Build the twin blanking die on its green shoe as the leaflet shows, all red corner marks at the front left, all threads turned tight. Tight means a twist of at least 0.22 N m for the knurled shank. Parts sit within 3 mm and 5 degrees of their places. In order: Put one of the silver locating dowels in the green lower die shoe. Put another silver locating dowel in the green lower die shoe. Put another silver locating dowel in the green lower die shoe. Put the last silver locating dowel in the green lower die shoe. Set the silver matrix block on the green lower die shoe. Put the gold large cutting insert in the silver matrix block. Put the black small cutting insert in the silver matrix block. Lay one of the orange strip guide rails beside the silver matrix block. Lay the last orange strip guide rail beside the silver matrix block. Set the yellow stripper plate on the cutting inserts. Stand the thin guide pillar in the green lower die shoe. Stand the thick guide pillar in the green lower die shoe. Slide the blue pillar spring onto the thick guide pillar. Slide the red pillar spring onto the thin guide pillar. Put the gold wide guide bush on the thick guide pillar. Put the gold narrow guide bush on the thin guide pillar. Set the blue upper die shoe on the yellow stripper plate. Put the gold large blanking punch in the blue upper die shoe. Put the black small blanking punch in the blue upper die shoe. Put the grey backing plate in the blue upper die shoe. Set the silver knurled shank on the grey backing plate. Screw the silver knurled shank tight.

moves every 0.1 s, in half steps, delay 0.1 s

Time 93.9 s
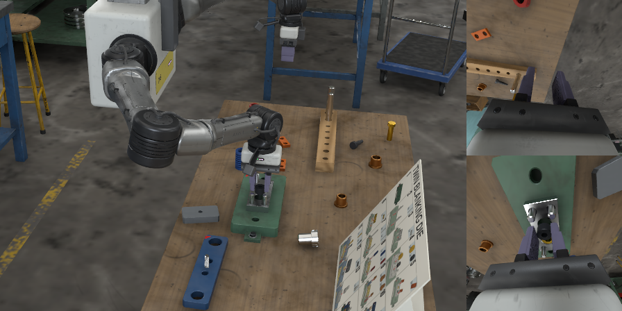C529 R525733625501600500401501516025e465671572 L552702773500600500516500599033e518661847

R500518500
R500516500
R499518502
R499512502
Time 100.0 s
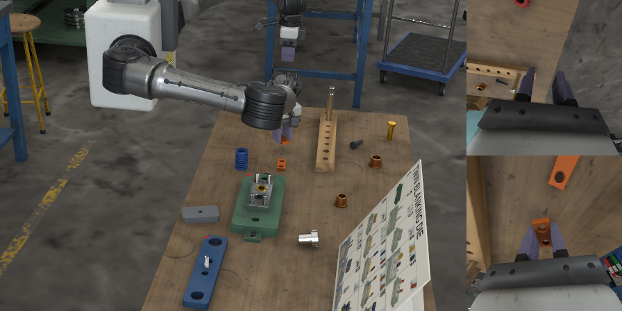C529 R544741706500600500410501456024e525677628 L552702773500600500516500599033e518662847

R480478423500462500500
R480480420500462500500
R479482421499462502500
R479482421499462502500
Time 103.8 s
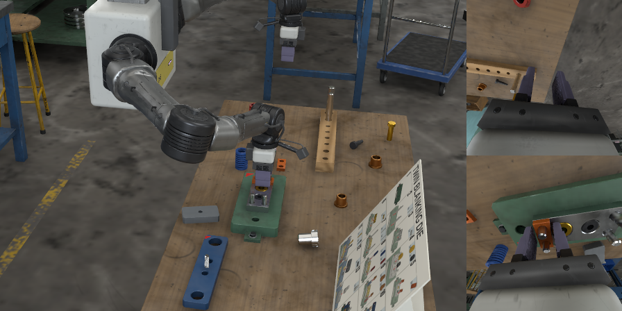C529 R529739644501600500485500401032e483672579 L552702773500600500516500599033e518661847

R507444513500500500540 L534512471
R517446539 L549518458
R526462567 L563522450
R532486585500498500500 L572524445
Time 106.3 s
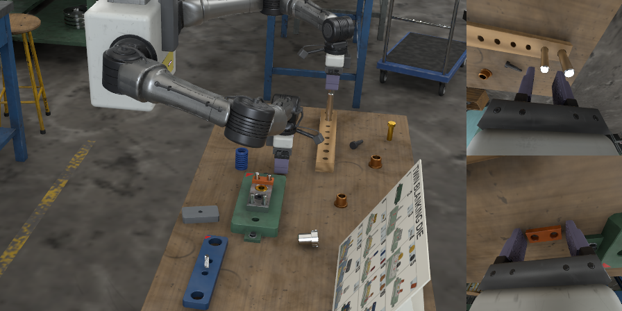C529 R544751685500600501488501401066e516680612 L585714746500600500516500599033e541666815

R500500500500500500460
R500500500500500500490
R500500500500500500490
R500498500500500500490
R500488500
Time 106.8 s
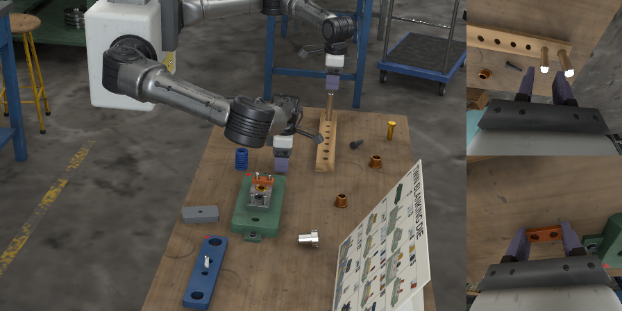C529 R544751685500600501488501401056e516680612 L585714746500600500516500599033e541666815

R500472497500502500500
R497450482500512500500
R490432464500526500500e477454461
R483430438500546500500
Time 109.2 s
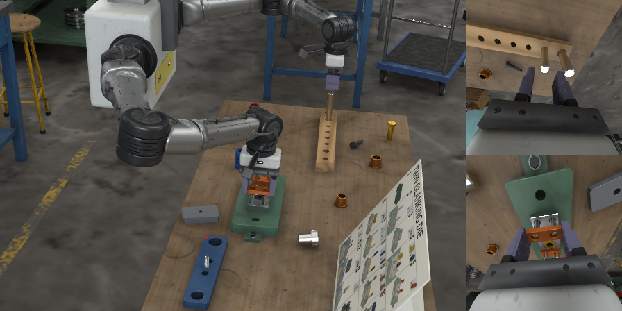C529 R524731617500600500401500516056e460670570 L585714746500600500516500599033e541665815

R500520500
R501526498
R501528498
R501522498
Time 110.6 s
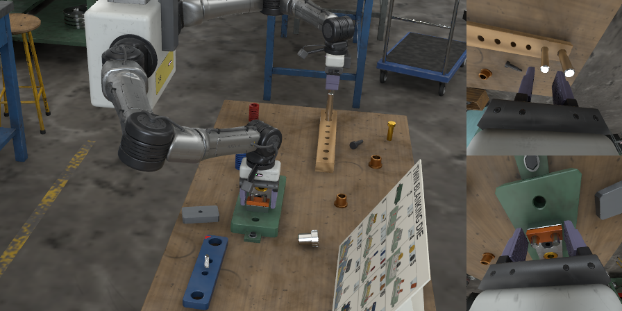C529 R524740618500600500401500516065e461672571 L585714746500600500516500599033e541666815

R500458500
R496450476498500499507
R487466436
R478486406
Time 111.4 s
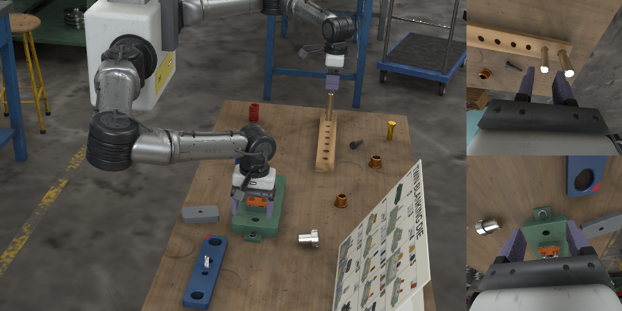C529 R519732592500600501401500517072e444671568 L585714746500600500516500599033e541665815

R478510393
R478512393497502500500
R478512393
R478512393500504500500
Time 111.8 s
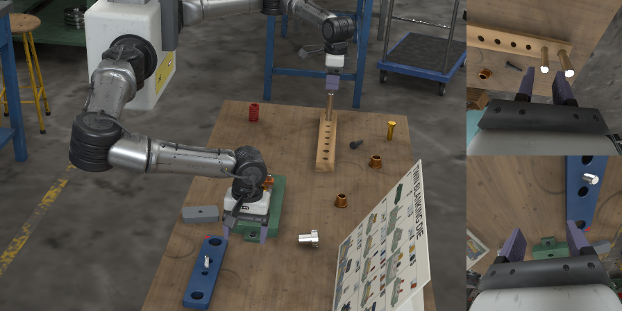C529 R515734570500600500402500518072e435671568 L585714746500600500516500599033e541665815

R477512392
R479512391
R478514393497502500500
R480514394
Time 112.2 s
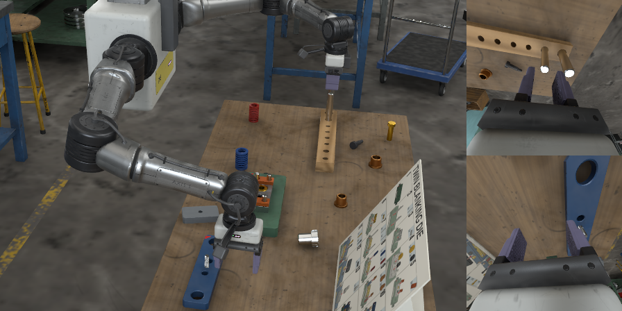C529 R510737547500600501402500520072e433672568 L585714746500600500516500599033e541665815

R480514394498504499500
R480514394
R480514394
R482514404
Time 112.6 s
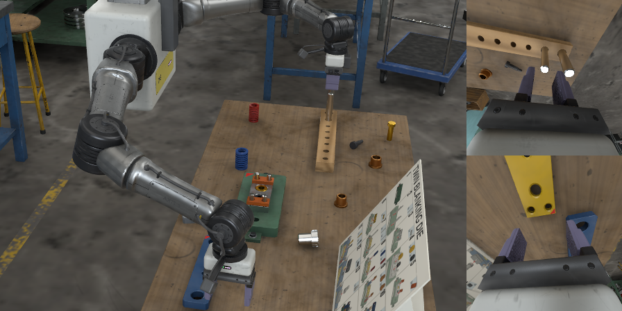C529 R505740525500600500402500522072e438673568 L585714746500600500516500599033e541665815

R485512419499502502500e562500503
R491508441
R497500462
R498504483
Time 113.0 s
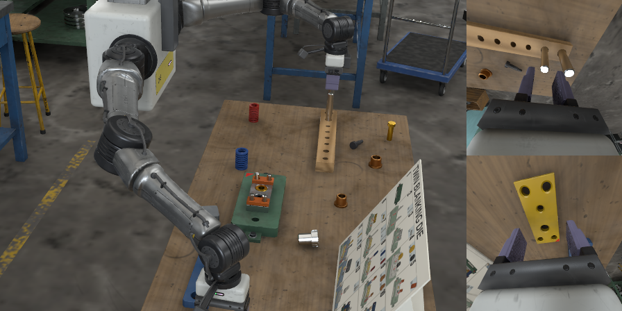C529 R502741509500600500403500523072e449674568 L585714746500600500516500599033e541666815

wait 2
R500500500
hold
R498508499
R501520498
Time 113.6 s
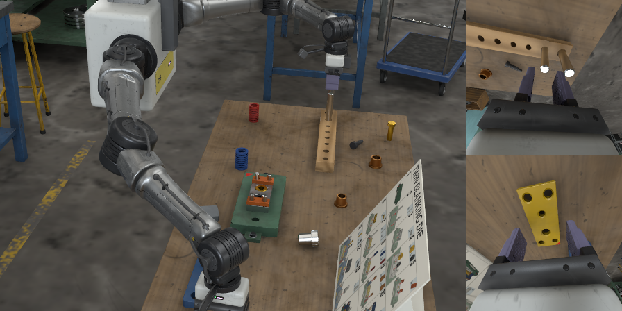C529 R502742508500600500403500523072e452675569 L585714746500600500516500599033e541666815

R501532498501500498500
R502536501
R500532500
R500524500
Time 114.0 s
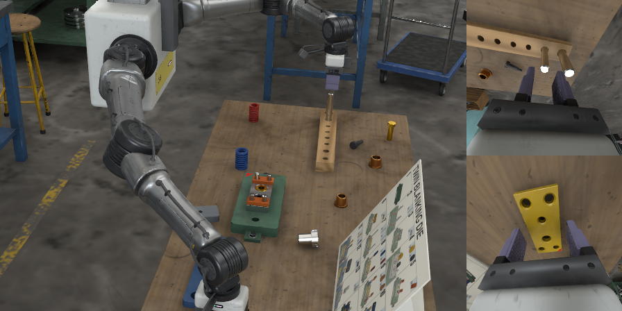C529 R502747508500600500403500523072e454677569 L585714746500600500516500599033e541666815

R500514500
hold
R500500500
hold
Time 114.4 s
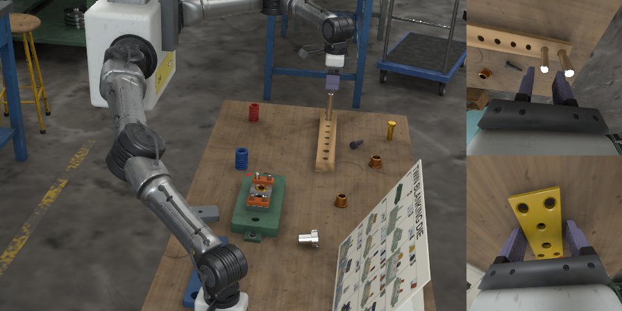C529 R502751508500600500403500523072e455679570 L585714746500600500516500599033e541666815

R500500500500500500460
R500500500500500500460
R500500500500500500460
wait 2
R500500500500500500460
R500500500500500500490
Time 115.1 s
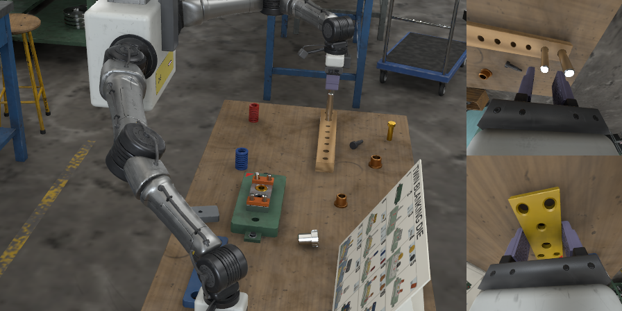C529 R502751508500600500403500523056e455679570 L585714746500600500516500599033e541666815

R500500500500500500490
R500494500500500500490
R500482500
R505470517
R511458544
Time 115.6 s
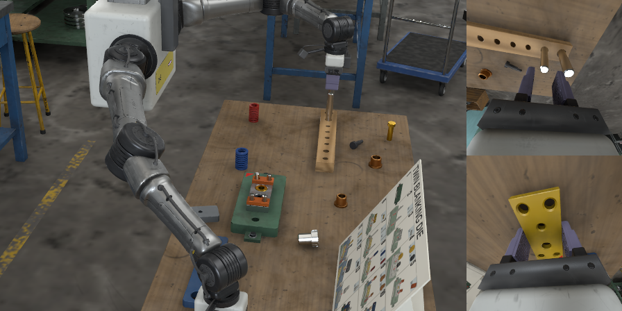C529 R502750508500600500403500523056e455678570 L585714746500600500516500599033e541666815

R515454571500498500500
R517460591
R521466599500498500500
R523470603
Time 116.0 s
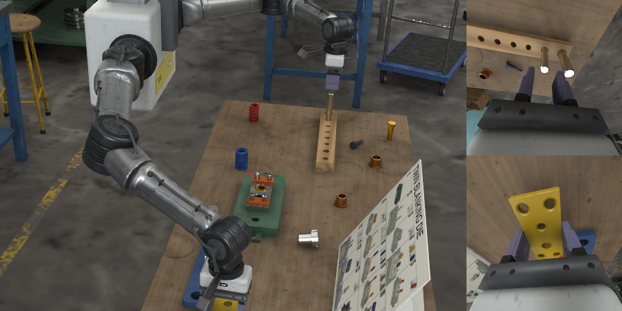C529 R504742521500600500403500522056e441673568 L584714746500600500516500599033e541665815

R523470603501498498500
R521474602
R521476602502498501500
R523476603502496501500
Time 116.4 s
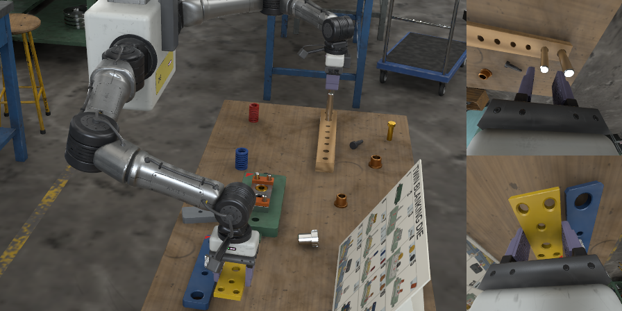C529 R509737543501600499402501521056e433672568 L585714746500600500516500599033e541666815

R523476603
R521478602
R521478604500498500500
R521480604
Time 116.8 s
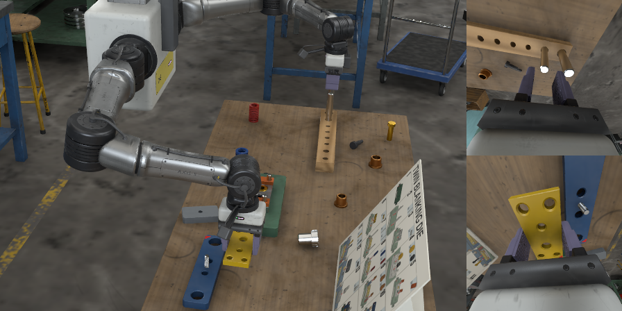C529 R513733564500600499402501520056e433671568 L585714746500600500516500599033e541666815

R523480606e530494498
R521482604502498501500e541490500 Le498498499
R524482604502496501500e550492499
R523482603e556494501
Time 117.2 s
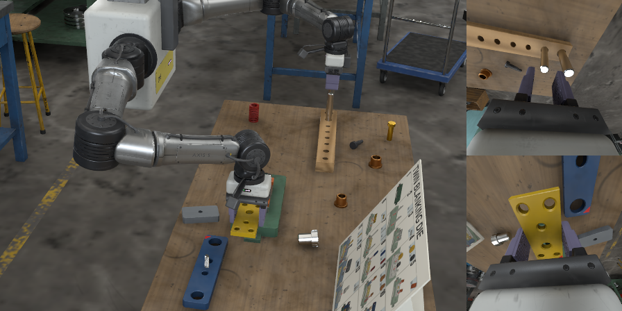C529 R517729586500600499402501519056e438670568 L585714746500600500516500599033e541665815

R521484604e560492505
R521486604501498498500e566490507 Le499498502
R523490603501496498500e572494512
R522494600e579496517
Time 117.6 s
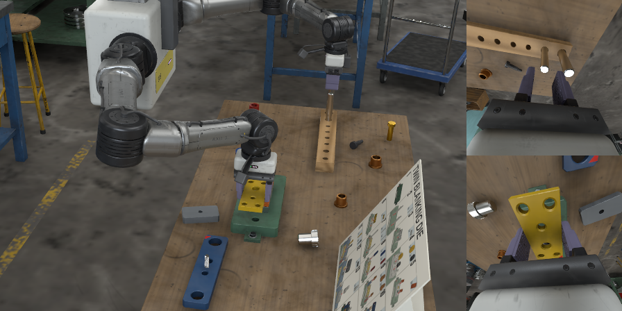C529 R521727608500600499401501517056e451669569 L585714746500600500516500599033e541665815

R519498592e577496518
R515504574e565496518 Le499496502
R511508550e546500513
R506510525e524502509
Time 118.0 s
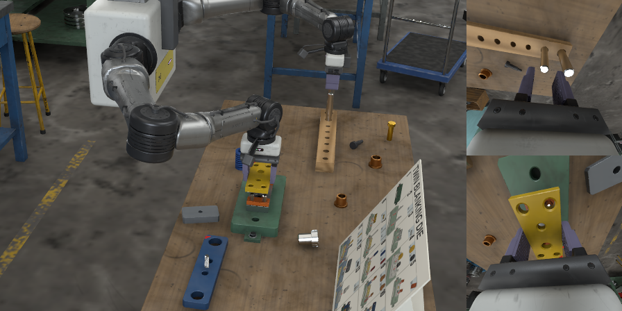C529 R525727627501600500401501516056e466668572 L585714746500600500516500599033e541665815

R502506510
hold
hold
R501496498
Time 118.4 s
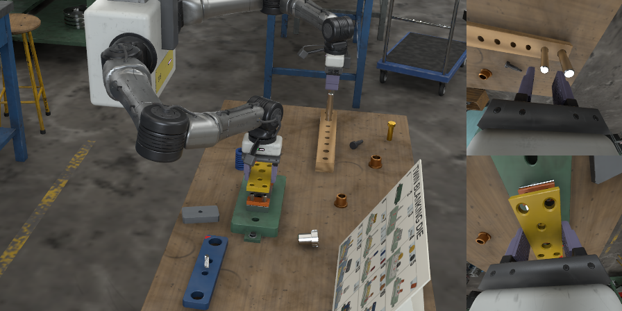C529 R526729631501600500401501516056e469668573 L585714746500600500516500599033e541665815

hold
R501502498 L502510501
R503514500500500503500 L502530501501500498500
R503518500 L502548501
R502514501 L501558498
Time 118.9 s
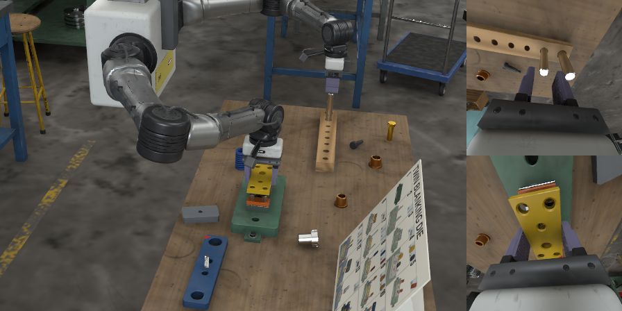C529 R526731631499600500401499516056e470669573 L585718746500600500516500599033e541666815

R500510500 L501552498
R500512500 L500538500
R500514500 L502520501500500500466
R500514500
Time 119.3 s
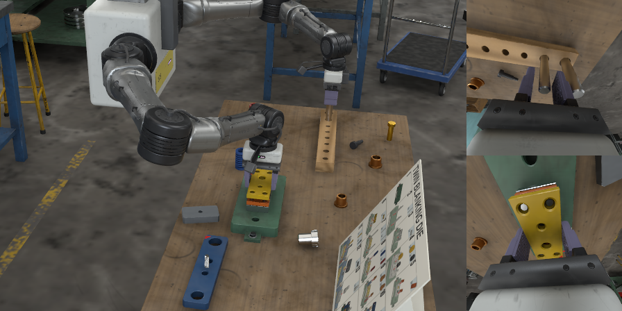C529 R526735631499600500401499516056e470670574 L585727746500600500516500599033e541671815

R501508498
R501502498
hold
hold
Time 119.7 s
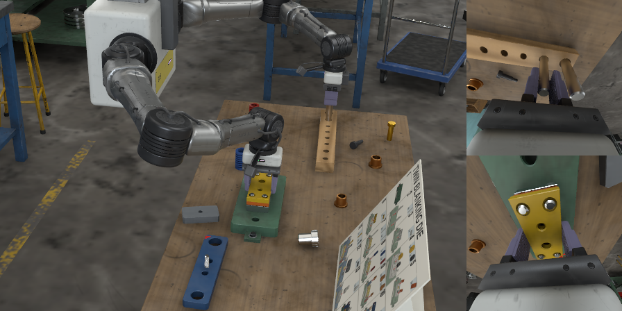C529 R526737631500600500401500516056e471671574 L585728746500600500516500599018e541672815

hold
hold
hold
R500500500500500500510
R500500500500500500508
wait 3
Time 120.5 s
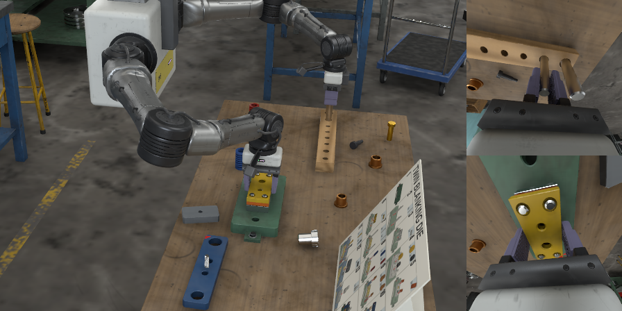C529 R526737631500600500401500516063e470671574 L585728746500600500516500599017e541672815

hold
R500494500 L500482500
R500480500 L500452500
R508468506500494500508 L520432498
R521460519500482500500 L553434494500498500500
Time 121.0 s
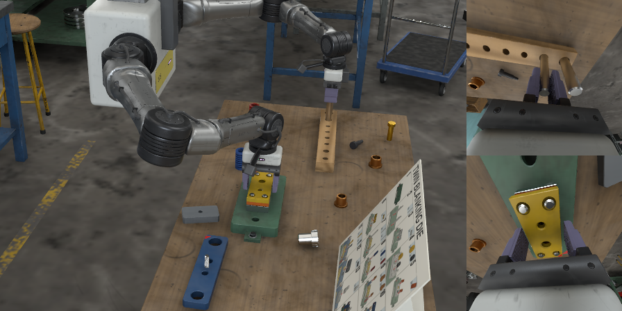C529 R526735630500600500401500516064e470671574 L585724746500600500516500599017e541670815

R533462529500472500500 L583450492500496500500
R538470533500466500500 L600464490500494500500
R535478533500462500500e547482522 L603474490500494497500e523486421
R535482533500460500500 L599482492500496497500e522488412
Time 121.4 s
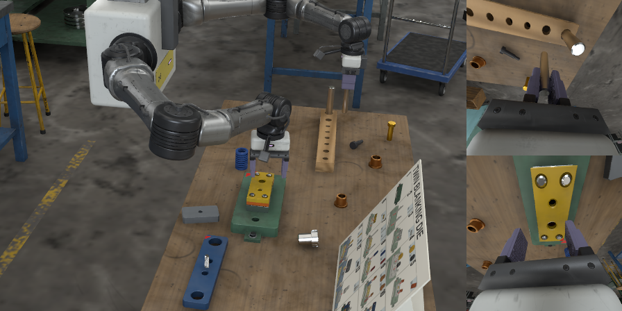C529 R532728636500600500400500498072e477668576 L600713745499600500513500599017e545666805

R537484534500460500500 L585486494500496497500
R537484534500462500500 L561490495
R537488534500462500500 L535496498
R535488536500462500500
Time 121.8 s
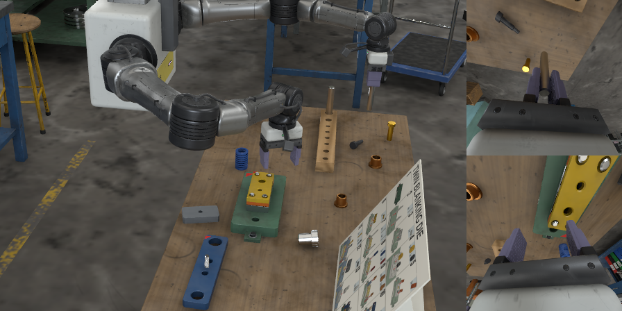C529 R539724643499600500405499470072e487665582 L617710744500600500510500599017e548665789

R535488536501462498500 L503500500
R537488534501464498500
R533490529500472500500
R529490528500484500500
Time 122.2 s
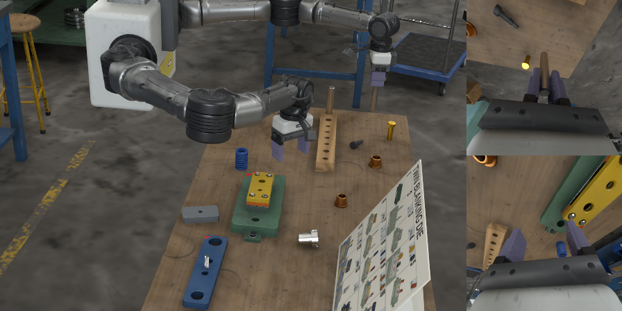C529 R547722650500600500416500445072e495664588 L618710744501600500510500599017e549665787

R521492522500492500500
hold
hold
hold
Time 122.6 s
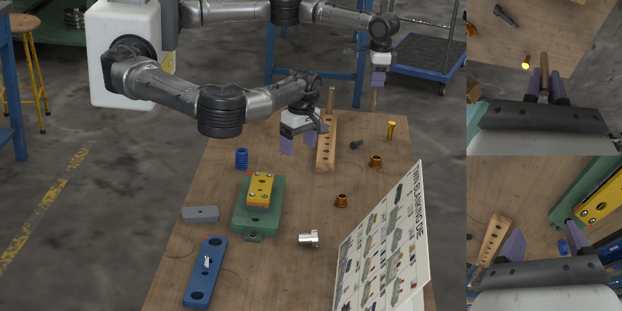C529 R551720654499600500421499438072e500664592 L619710744501600500510500599017e549665787

hold
hold
B498500494
B495500485
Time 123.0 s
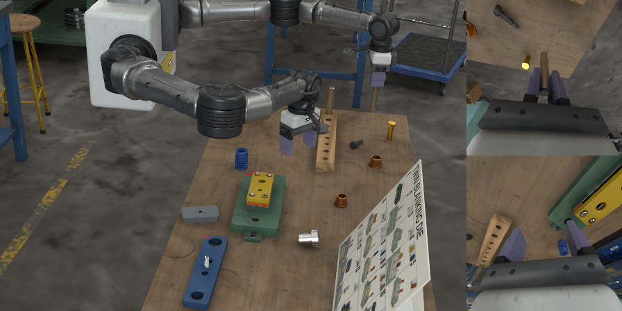C529 R551720654499600500421500438072e500664592 L619710744501600500510500599017e549665787

B490500473
B487500462
B483499451
B480499442
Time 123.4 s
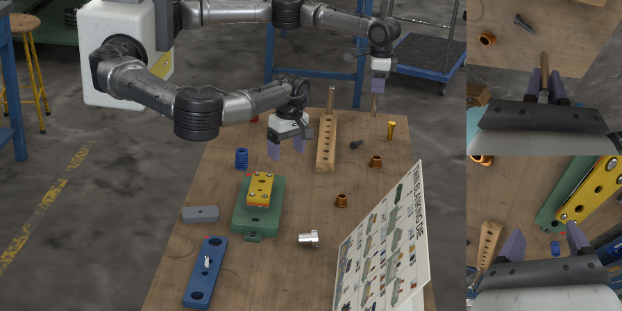C529 R540720645499600500416500446072e487664588 L616710728500600500519500598017e550665779

B477498434
B475496428
B473494423
B472493420
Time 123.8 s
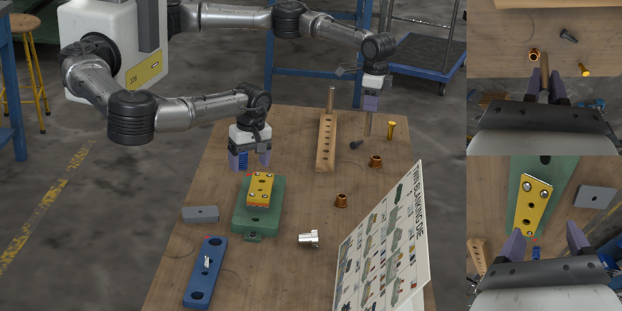C529 R514720627500600500407500463072e452664582 L604710694500600500538500593017e549665758

B471491418
B472489418
B474487420
R501500498 B476487423
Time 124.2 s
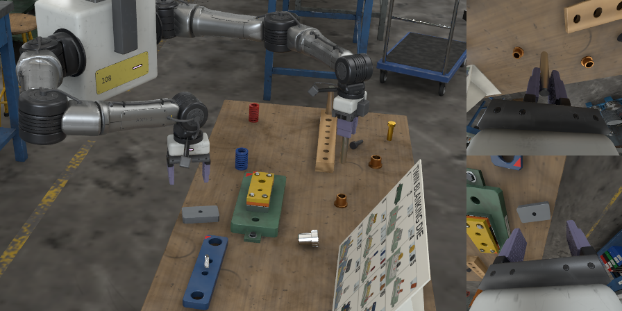C529 R476720610500600500401500486072e406664581 L579710654500600500559500581017e541665729

B478487428
B481487435
B485488443
B488489452
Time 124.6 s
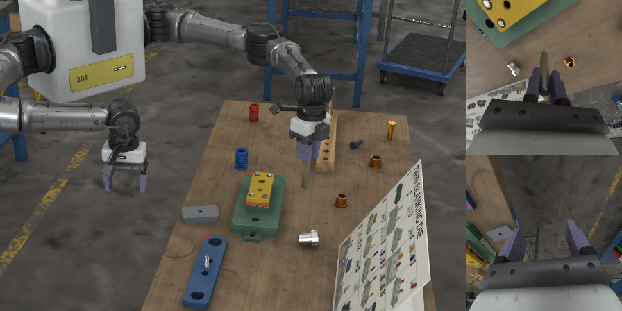C529 R441720601500600500400500506072e365664587 L551710623500600500574500568017e529665703

B491491462
B493494473
B496496484
hold
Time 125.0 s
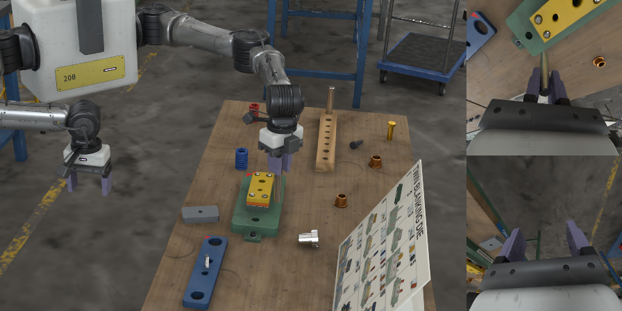C529 R422720598500600500401500517072e343664593 L534710608500600500580500560017e519665690

hold
hold
L502498501
hold
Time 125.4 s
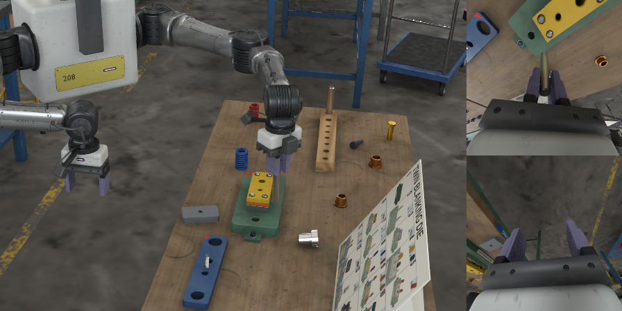C529 R422720598500600500401500517072e341664594 L534710608500600500581500559017e519665688

hold
hold
hold
L486496499
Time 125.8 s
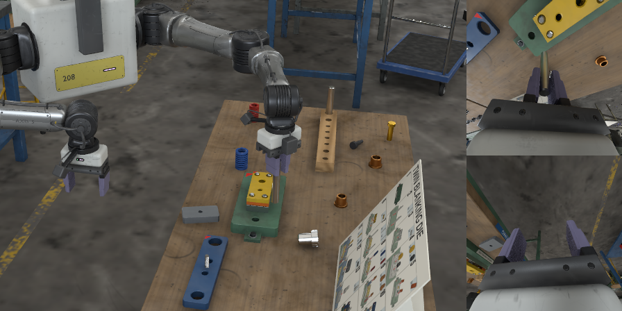C529 R422720598500600500401500517072e341664594 L534710608500600500581500559017e519665688

L470496496
L454514494
L448536494
L458544497502502501500
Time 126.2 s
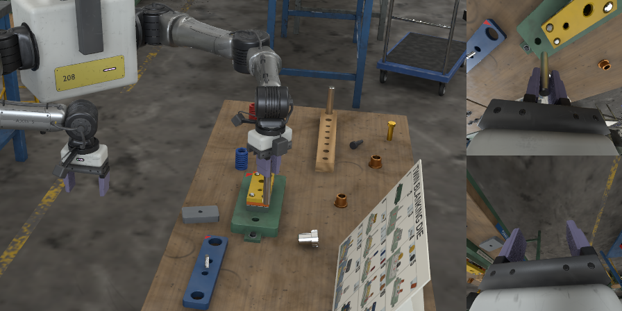C529 R422720598500600500401500517072e341664594 L527712607501600500581500559017e519665688

L477536500
L491520498
hold
hold
